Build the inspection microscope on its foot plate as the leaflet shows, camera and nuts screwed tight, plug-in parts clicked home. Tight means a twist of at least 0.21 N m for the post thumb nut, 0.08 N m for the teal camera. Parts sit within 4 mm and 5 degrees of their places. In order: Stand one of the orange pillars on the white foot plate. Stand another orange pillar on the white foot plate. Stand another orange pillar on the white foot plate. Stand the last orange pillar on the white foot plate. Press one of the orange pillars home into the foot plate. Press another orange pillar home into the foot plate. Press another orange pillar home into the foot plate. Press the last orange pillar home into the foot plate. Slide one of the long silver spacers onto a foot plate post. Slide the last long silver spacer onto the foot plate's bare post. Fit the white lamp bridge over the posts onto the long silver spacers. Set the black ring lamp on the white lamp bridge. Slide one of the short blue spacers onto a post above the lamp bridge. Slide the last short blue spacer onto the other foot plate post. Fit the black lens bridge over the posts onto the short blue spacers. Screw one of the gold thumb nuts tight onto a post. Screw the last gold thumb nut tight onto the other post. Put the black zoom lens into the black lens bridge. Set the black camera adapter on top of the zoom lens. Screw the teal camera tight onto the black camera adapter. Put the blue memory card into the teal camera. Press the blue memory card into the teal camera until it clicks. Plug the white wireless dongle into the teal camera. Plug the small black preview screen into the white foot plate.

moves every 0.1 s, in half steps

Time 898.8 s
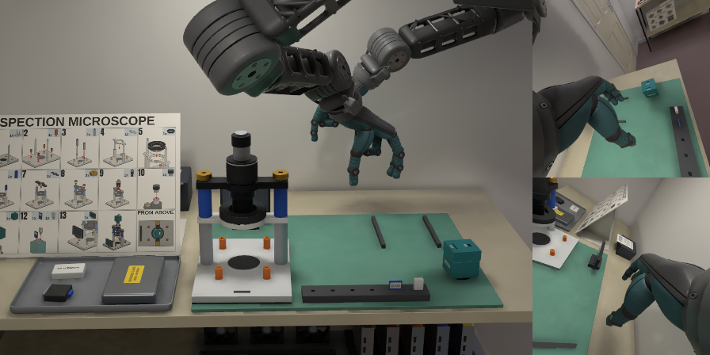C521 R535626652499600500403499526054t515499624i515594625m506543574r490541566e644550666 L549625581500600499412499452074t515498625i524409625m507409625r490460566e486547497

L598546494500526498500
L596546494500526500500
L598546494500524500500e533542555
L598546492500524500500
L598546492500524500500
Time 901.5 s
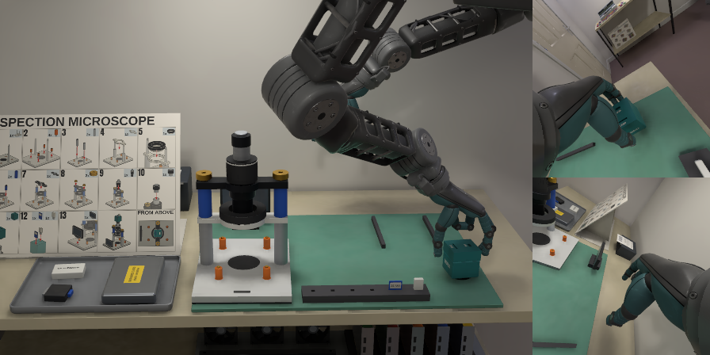C521 R536625652499600500403499526053t515500624i515593625m506543574r490541566e644550666 L589661578500600500401500486073t515497625i524410625m507409625r490460566e511570521

Rt500508501i500492501m500500499r500500499 Lm500505500
Rt500505500i500495500m500500501r500499500 Lt500497500i500505500m500505500
Rt500504500i500496500 Lt500497500i500505500m500505500
Ri500498499 Lt500497500i500505500m500505500
Rt500503500i500498500 Lt500496500i500501500m500505500
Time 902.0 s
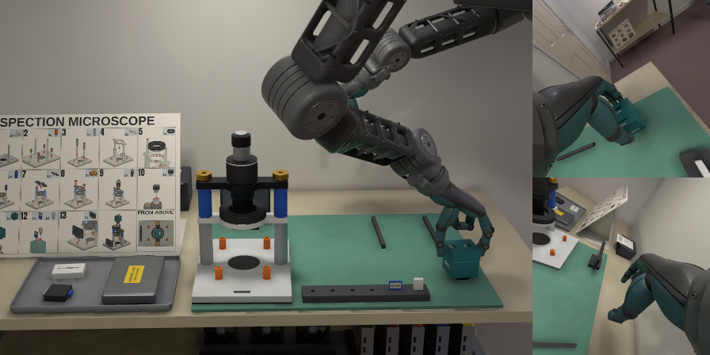C521 R536626652499600500403499526042t515507625i515585625m506543574r490540566e644550666 L589661578500600500401500486059t515492625i524418625m507418625r490460566e511570521

Rt500502500i500497500 L500500500m500505500
Rt500509500i500490500m500500498r500501498 Lt500496500m499500500
Rt500501500i500497500m500501500r500501500 Lt500496500m500499500
Rt500508499i500492499m500500498r500500499 Lt500496500
Rt500497500i500505500m500500501r500500501 Lt500496500
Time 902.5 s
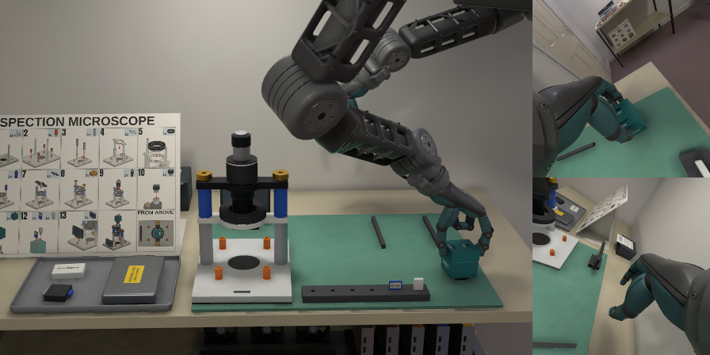C521 R535625652499600500403499526033t515513625i515578625m506544574r490541565e644550666 L589661578500600500401500486054t515487625i524418625m506419626r490460566e511570521

Lt500499500i499501500m500501500
Rr500500501 Lt500493499i499504500m500505499r500500499
Lt501487498i499508499m500508498r500500497
Lt501483497i500509499m500509498
Lr500500497
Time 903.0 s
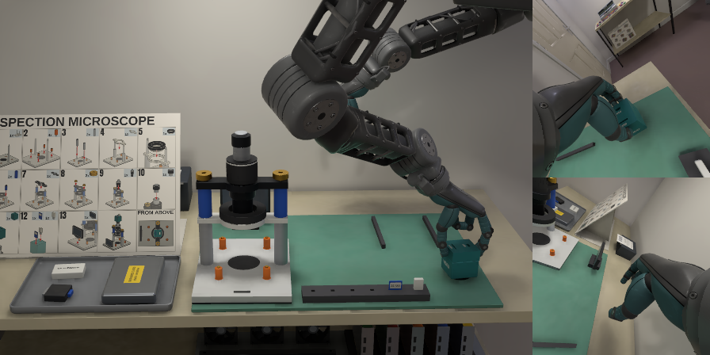C521 R536625652499600500403499526038t515510625i515583625m506543574r490540566e644550666 L589661578500600500401500486049t515485624i524420625m507421625r490460563e511570521

Lt501482497i499509499m499510498r500500497
L500496500
L500478502500498500500t501483497r500500497
L494456506500496500500
L472440519500486500500r500499497
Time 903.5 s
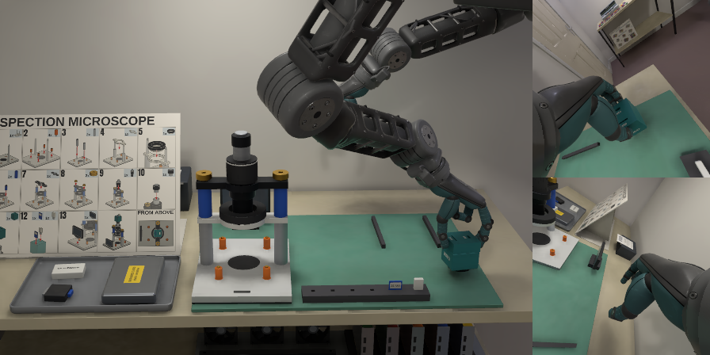C521 R536625652499600500403499526038t515510625i515583625m506543574r490540566e644550666 L588655579500600500401500484049t515485624i523420625m506421625r490460559e509569520

L449434529500476500500
L435430537500468500500
L429428543500466500500t500483497r500499499
L429428545498464500500
R498500500498500500500 L427428545500464500500
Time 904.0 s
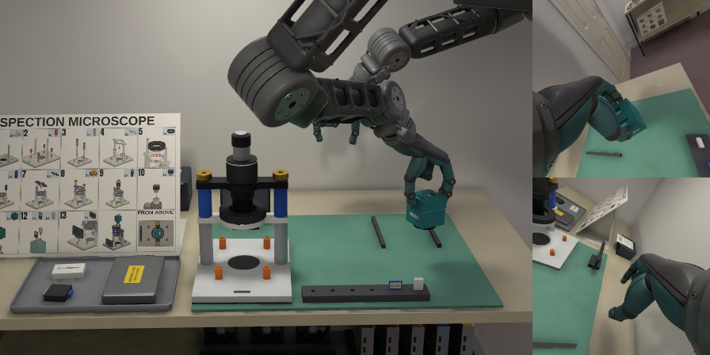C521 R535625652499600500403499526038t515510625i515583625m506543574r490540566e644550666 L571637589500600499410500457049t515485624i523420625m506421625r490458557e499562513

R492496490492500502500 L429426543500464500500i500509499r500499499
R482492480484500506500 L429428543500464500500
R473488471474502509500 L429428545500464500500
R467486467466502511500 L427428543500464500500
R463482463464502511500 L425428539500464500500e474470489
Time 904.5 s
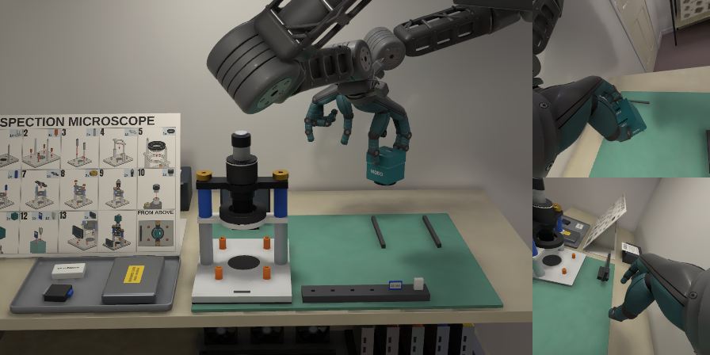C521 R529623645493598480404498527038t515510625i515583625m506543574r490540566e642551666 L553618600501600499428500430049t515485624i524421625m506421625r490457556e493556508

R463484463464502511500 L421430534500462502500
R463484461462502511500 L416432524500462502500
R465486461462502513500 L412436512500462500500
R463486461464502513500 L408442498500462500500
R463488459464502513500 L406448486500462500500
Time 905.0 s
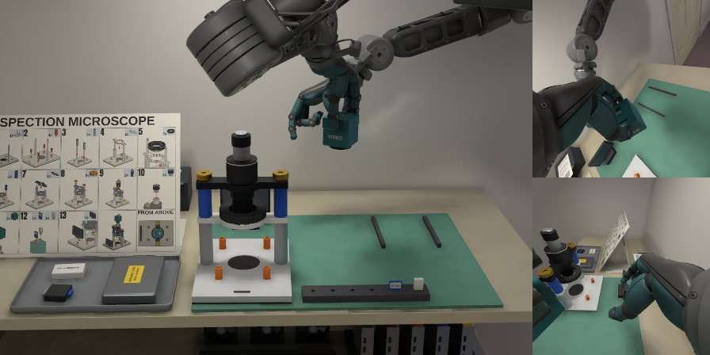C521 R520619634483585451404497529038t515510625i515583625m506543574r490540566e637552666 L531602604501600499456500410049t515485624i524421625m506421625r490457556e487548501

R463486457462502511500 L405454472500462500500
R463486459462502511500 L403460464500462500500
R463486461462502513500 L403462460500464500500
R463488461464502513500 L403464458500464500500
R463488459464502511500 L405464458500464500500
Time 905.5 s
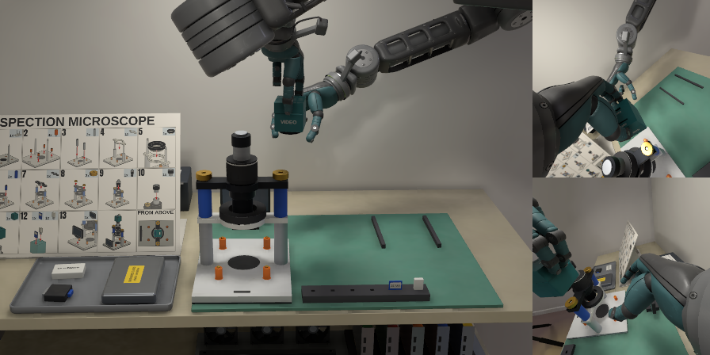C521 R511615624474566429405497531038t515510625i515583625m506543574r490540566e630555664 L508593596501600500484500401049t515485624i524421625m506421625r490457556e484538484

R463488457462502511500 L407464458500464500500
R463490457462502511500 L409464460500466502500
R463490457462502513500 L415470464500470502500
R463488457462502513500 L442490475500478500500
R463490457462502513500 L468510487500488500500
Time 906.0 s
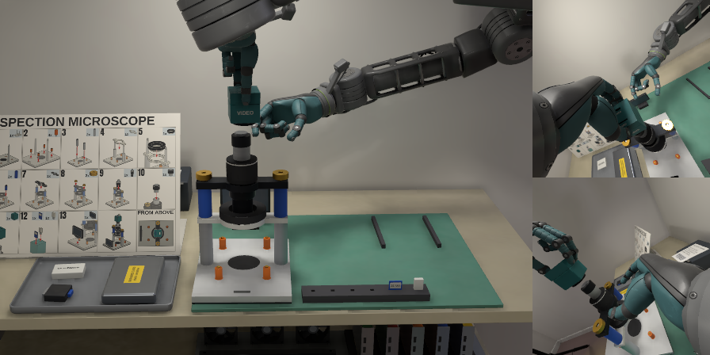C521 R500610611468533411406498533038t515510625i515583625m506543574r490540566e625569646 L486586586501600500513500401049t515485624i524421625m506421625r490457556e485528472

R463490457464502511500 L490514496
R463490455464502511500
R461490449466502511500 L498502500
R461492443470502509500e455516439
R467494441482502506500e463508453 L500500500e496494502
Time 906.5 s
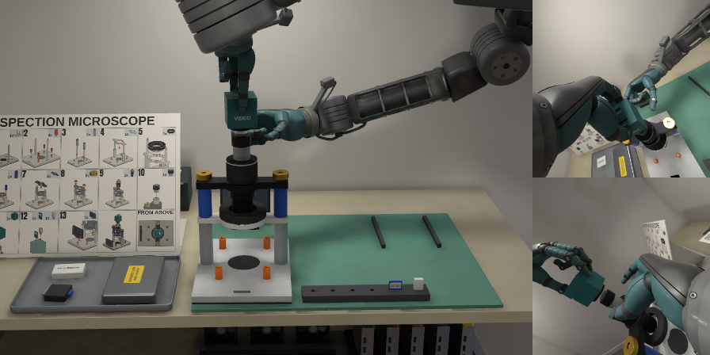C521 R490607598465503406406500535038t515510625i515583625m506543574r490540566e614576628 L485588586501600500513500401049t515485624i524421625m506421625r490457556e485529472

R473496445492502502500
R481498452
R485500460498500500500
R492502476
hold
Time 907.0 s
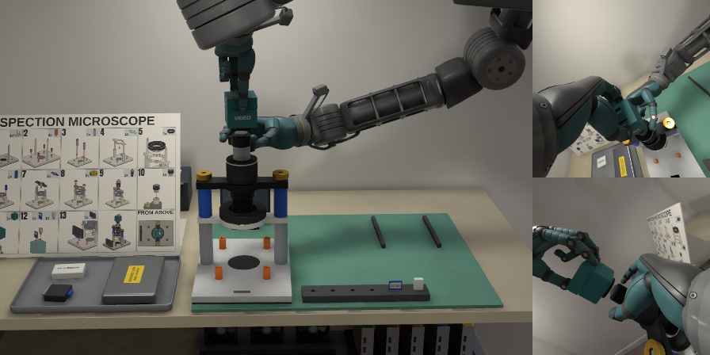C521 R486607588465500406406500535038t515510625i515583625m506543574r490540566e609577621 L485588586500600500513500401049t515485624i524421625m506421625r490457556e484528472

R500500498
hold
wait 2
Rt500506500i500495500
R500498500 L500502500
Ri500495500 L500506500
